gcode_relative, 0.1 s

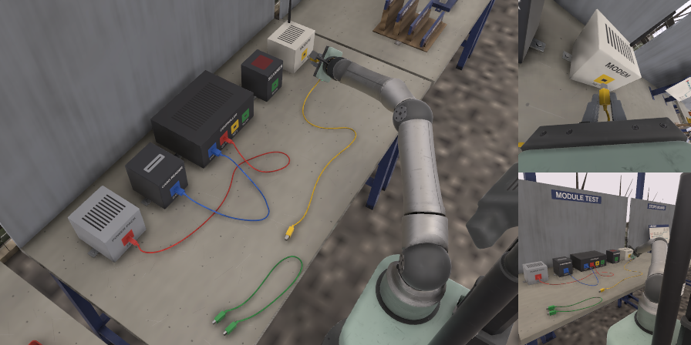R 675 -619 71, 72 -51 -47, -1 -68 73, 20. Camera 73 654 1217, 34 -51 -79, -83 -56 1

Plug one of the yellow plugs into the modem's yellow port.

G91 G1 X3.3 Y-1.8 Z-2.5 A0.0 B0.0 C0.0 S0.0
